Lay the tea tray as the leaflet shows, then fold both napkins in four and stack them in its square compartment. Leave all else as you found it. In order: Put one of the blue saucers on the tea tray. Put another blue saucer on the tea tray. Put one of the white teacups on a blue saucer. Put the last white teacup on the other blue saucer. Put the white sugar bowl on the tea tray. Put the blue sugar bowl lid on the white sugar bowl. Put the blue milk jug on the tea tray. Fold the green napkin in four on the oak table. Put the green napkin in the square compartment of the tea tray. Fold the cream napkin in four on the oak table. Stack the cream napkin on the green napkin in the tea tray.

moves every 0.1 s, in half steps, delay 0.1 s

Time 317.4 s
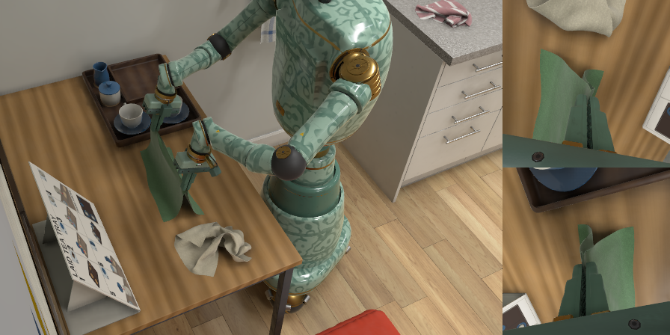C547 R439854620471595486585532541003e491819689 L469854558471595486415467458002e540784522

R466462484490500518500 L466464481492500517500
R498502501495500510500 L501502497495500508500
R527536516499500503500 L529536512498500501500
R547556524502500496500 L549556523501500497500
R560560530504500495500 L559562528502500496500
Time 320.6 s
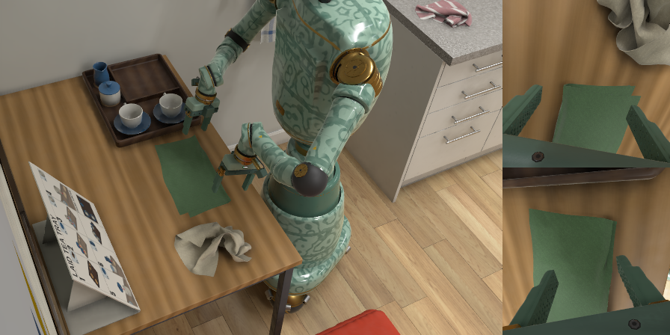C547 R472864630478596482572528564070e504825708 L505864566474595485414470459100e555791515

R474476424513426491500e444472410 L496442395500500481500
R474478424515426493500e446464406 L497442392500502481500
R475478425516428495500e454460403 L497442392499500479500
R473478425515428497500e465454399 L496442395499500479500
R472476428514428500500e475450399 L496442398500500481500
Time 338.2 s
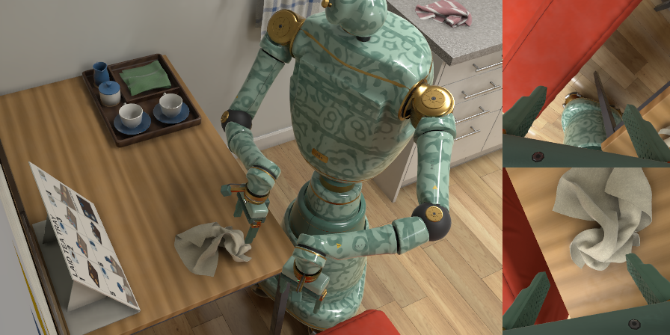C547 R516854519479597490467502594091e509817592 L552849462500600500417500556090e622780476

R515500479
hold
R501500502500500500500
hold
R500500500
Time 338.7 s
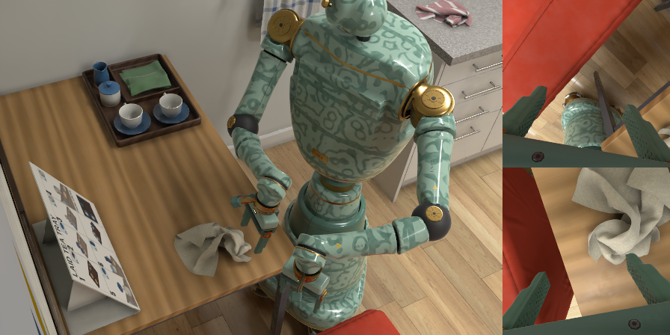C547 R520854513477597491462500593091e512815586 L552849462500600500417500556090e622780476

R500504500499500498460
R496526498
R492552495
R489578490
R488594489
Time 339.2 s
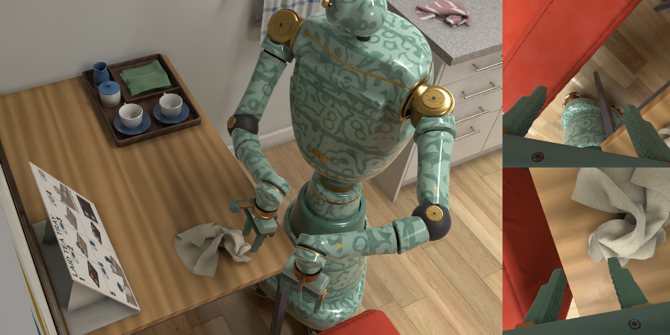C547 R520860512478597491462500593051e512815586 L552849462500600500417500556090e622780476

R489590490
R493576493
R495556496
R499536498
R503518501
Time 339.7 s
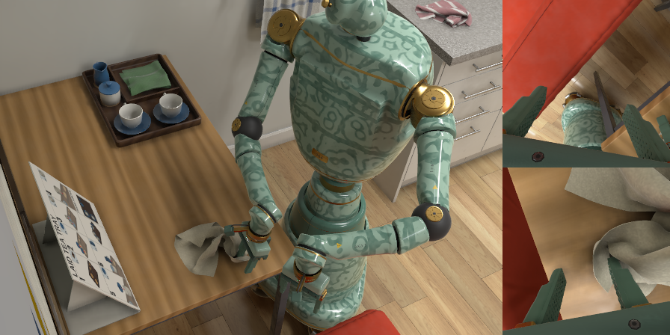C547 R517882510478597492462499593051e516815584 L552849462500600500417500556090e622780476

R502506503498500501490
R498506511
R492506517499500498490
R493506519
R495506515499500498491
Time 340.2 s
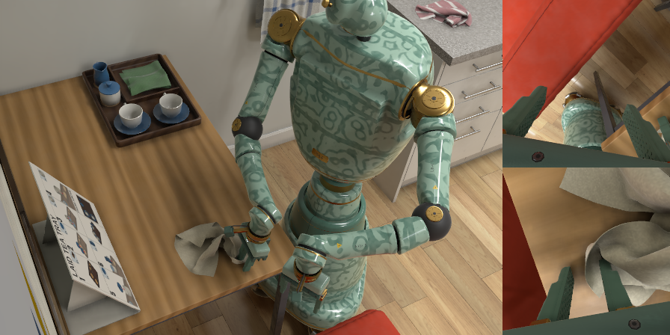C547 R517884511477597491462500592031e515816586 L552849462500600500417500556090e622780476

R494506513
R494508513500500500490
R494508516
R495506515500502500494
R496508512502502499494
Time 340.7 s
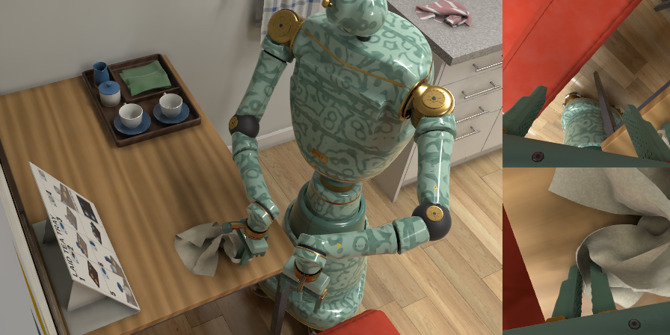C547 R515884514477597490461500592011e513818589 L552849462500600500417500556090e622780476

hold
R499506506500500500500
hold
R499500506
R498492504
